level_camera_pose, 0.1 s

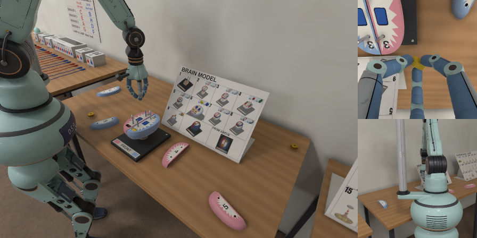R -161 430 776, 1 100 1, -34 -1 94, 14, tips 0 -17 147, 12 7 148, -12 7 148. Base. Camera 598, 2 58 81, 100 -4 0
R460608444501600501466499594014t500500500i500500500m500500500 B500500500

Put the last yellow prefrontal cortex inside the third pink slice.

R456605431500600500446500584000t500502499i493499497m507497497
